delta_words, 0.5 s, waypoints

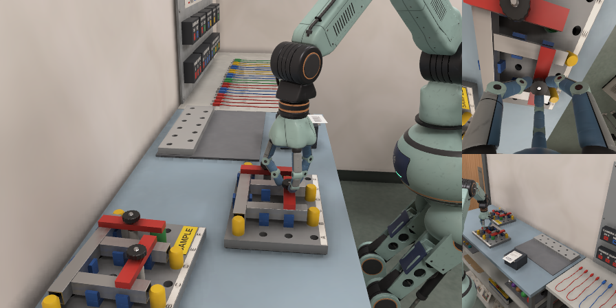R 123 428 810, 0 100 -1, 92 -1 -39, 26, tips 0 -21 146, 18 10 146, -18 11 146. Base. Camera 1370, 0 41 91, 100 0 0

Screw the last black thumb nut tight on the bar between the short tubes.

R up 1 cw 60 close 15t500511495i486493493m513491493 B500500500
